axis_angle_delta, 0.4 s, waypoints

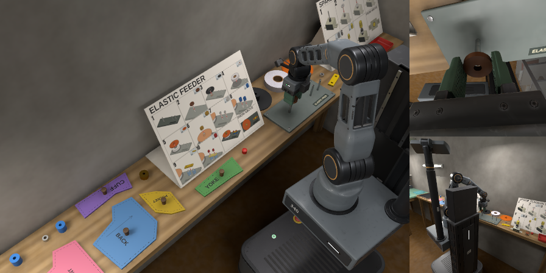R -72 -352 892, 0 0 -100, -99 -14 0, 39. Base. Camera 826 333 1906, -39 -53 -75, -81 58 0

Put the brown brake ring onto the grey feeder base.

position: 0.0 0.0 -2.7; gripper: 2.9
base: 0.0 0.0 0.0
